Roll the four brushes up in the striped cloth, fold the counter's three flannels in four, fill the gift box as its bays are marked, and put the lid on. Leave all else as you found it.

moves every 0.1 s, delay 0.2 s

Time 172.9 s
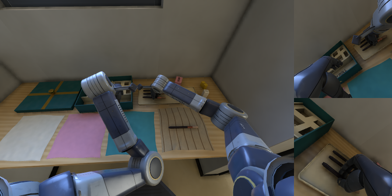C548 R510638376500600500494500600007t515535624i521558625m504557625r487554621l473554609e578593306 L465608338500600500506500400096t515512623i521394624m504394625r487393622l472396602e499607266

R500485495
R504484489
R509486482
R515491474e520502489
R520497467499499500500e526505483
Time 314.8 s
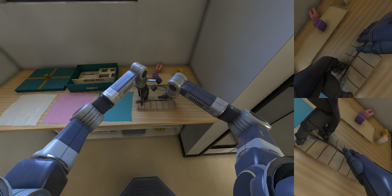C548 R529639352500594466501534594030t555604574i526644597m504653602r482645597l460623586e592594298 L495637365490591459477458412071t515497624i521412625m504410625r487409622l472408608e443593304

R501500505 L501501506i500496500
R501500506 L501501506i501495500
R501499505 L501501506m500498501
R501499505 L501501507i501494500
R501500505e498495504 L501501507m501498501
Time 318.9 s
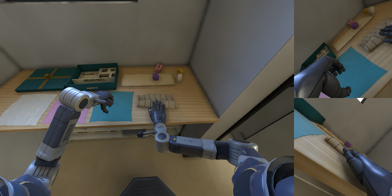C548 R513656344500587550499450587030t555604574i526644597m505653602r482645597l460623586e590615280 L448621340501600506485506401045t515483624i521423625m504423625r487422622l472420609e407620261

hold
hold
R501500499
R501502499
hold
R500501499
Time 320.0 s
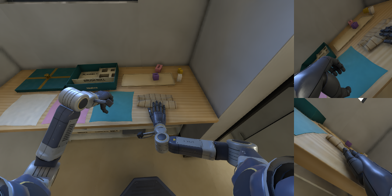C548 R513657344500587550499450587030t555604574i526644596m505653602r482645597l460623586e590615279 L448621340501600506485506401045t515483624i521423625m504423625r487422622l472420609e407620261

R500501500
R500501502
R500501503i500498501
R501501505
R501501507i500498502
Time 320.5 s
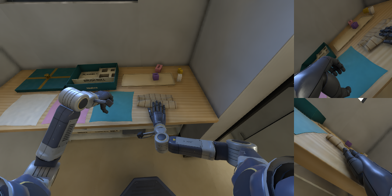C548 R513657345500586550499450586030t555604574i527644596m504654601r482645597l460623586e590615280 L448621340501600506485506401045t515483624i521423625m504423625r487422622l472420609e407620261

R500501508
R500501509
R500501509m500499502r501499502l500500499
R500501509i501498502l500498502
R500502509i501498503r500499501l500500499
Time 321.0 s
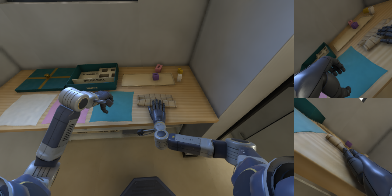C548 R513658349500586551499449586030t555604574i526644596m504654601r482645597l460623585e589615281 L448621340501600506485506401045t515483624i521423625m504423625r487422622l472420609e407620261

R500502509m500499501
R499502509i501498503r500499500l500499500
R499501509
R500502509m500498502r501498502l500498502
R500502508m500499501l500498503
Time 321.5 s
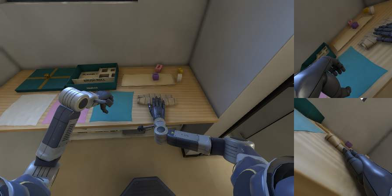C548 R513658355500586551499449586030t555604574i527644597m504654601r482646596l460624583e588614283 L447621340501600506485506401045t515483624i521423625m504423625r487422622l472420609e407620261

R500501508l500499502
R500501509i501496503m500501499r500499502
R500502509i500496503
R500502509t500500501r500501500
R500502509t502499501
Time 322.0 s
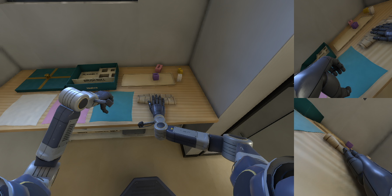C548 R513658360500586551499449586029t555604573i527643597m504653602r483644598l460623585e587614285 L448621340501600506485506401045t515483624i521423625m504423625r487422622l472420609e407620261

R500502509t499500502i500498503
R500502509t500499502i500499502l501499501
R500502509t501498503i500501499
R500503509i500502498
R500503509t501497503
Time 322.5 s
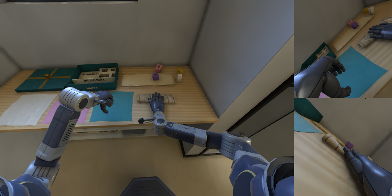C548 R513657366499586551500449586027t554605573i527641599m504654602r482645597l460622585e585613287 L448621340501600506485506401045t515483624i521423625m504423625r487422622l472420609e407620261

R500502509t502497504i500502499
R500503509l500499502
R500503509t504497503
R500503509
R500503508t503497503
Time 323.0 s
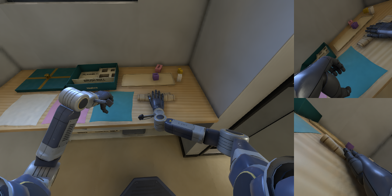C548 R513657371499586551499449586029t554605574i527644597m504654602r483645597l461623585e584612289 L447621340501600506485506401045t515483624i521423625m504423625r487422622l472420609e407620261

R500503507t504497503l499499501
R500503506l499500499
R500503504
hold
Rt503498501l500501499
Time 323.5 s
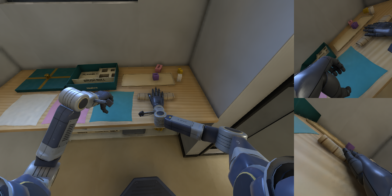C548 R513656375499586550500450586030t555604575i527644597m504654602r483645597l460622586e583611291 L447621340501600506485506401045t515483624i521423625m504423625r487422622l472420609e407620261

hold
hold
hold
R499498499
R499495497
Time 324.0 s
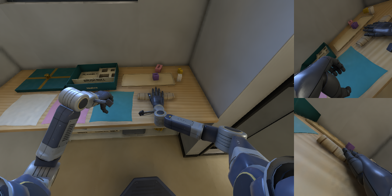C548 R513656376499586550500450586030t556603575i527644597m504654602r483645597l460623585e583611291 L447621340501600506485506401045t515483624i521423625m504423625r487422622l472420609e407620261

R499492495
R500489492499499499500t499501499
R501491488t498502499
R501495483
R500498481t498501499e504503494
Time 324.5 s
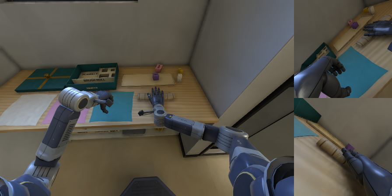C548 R513653373500587549498451587032t558602576i527644597m504654602r483645597l460623585e584610291 L448621340501600506485506401045t515483624i521423625m504423625r487422622l472420609e407620261

R500499481e504502494
R500500481e504504493
R501501482e503505492
R501505487e501504494
R501510492e499504496
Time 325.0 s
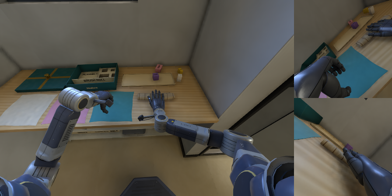C548 R513652364500587549498451587030t555604574i527644597m504654602r483645597l460623585e587612287 L448621340501600506485506401045t515483624i521423625m504423625r487422622l472420609e407620261

R500511496e498504497
R501508498e498502499
R501504499
hold
Ri500499500
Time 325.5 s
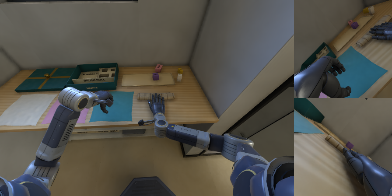C548 R513657360500587549498451587030t555604574i527644597m504654602r483646597l460623585e587614284 L448621340501600506485506401045t515483624i521423625m504423625r487422622l472420609e407620261

Ri500499500r500499500
Ri500499499
Ri499499499r499499499
Ri499499499
Ri499499498r500501500
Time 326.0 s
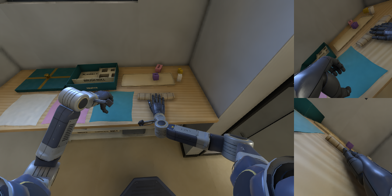C548 R513657360500587550498450587030t555604574i527643598m504654602r483645597l460623585e587614284 L448621340501600506485506401045t515483624i521423625m504423625r487422622l472420609e407620261

Rr500499502
R500501499i500501496r500500501
R500501499i500501497
R500502499i501502498
Ri501501500m500499501r501499502
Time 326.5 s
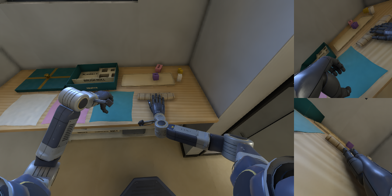C548 R513657360500587549498451587030t555604574i526643595m504654602r482645597l460623585e587614284 L448621340501600506485506401045t515483624i521423625m504423625r487422622l472420609e407620261

R501502499500500500500i500501501r501498502
Ri500500502r501497503
Ri500498503m500498502r500498502
R500501500i500498503r500497503
R500502501m500497502r500497504
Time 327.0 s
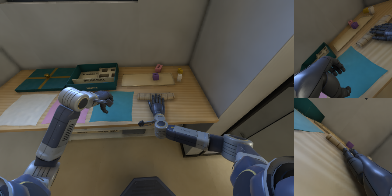C548 R513657360500587550498450587031t555604574i527646594m504655601r483646595l460623585e587614284 L448621340501600506485506401045t515483624i521423625m504423625r487422622l472420609e407620261

R500502502i500498503m500497503r500496504
R500501504
R500501506i500497503r500496504
R500502508i500497503
R501502509r501497503
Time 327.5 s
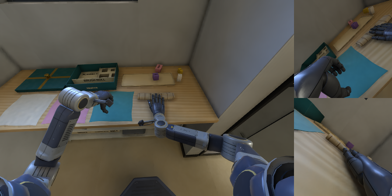C548 R513657362500586550498450586030t555604574i527644596m504654601r482645597l460623585e586614285 L448621340501600506485506401045t515483624i521423625m504423625r487422622l472420609e407620261

R501502509m500498503
R500502509m500498503
R500502509i499498503
R500502510r500498503
R500502510
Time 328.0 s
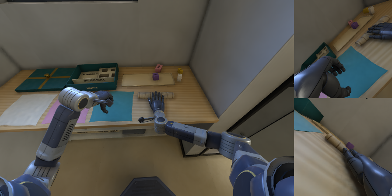C548 R513657367500586551498449586030t555604574i527644596m504654601r482644597l460623585e585613286 L448621340501600506485506401045t515483624i521423625m504423625r487422622l472420609e407620261

R500502510m500496504
R501502510i500497503
R501502509
R500501509
R500502509i500497502m500501500
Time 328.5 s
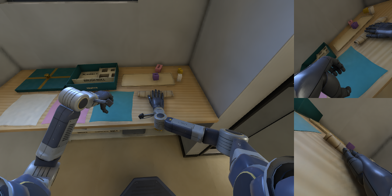C548 R513657373500586551498449586029t555604574i526644597m504651604r482645598l460623585e583612289 L448621340501600506485506401045t515483624i521423625m504423625r487422622l472420609e407620261

R501502509t500500501m500502498
R501501508m500502498
R500501507t500499502m500502497r500501500
R500502506t500499502i501502499m500502498r500502498
hold
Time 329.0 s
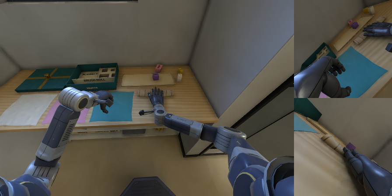C548 R513657378500587550498450587027t555605573i526641599m504652604r482643600l460623585e582611292 L448621340501600506485506401045t515483624i521423625m504423625r487422622l472420609e407620261

R501502501t501498503i500502499m500502497r500501498
Rt501498503i500501499m500502497
Rt502497503m500501499
Rt502497503m500499501
hold
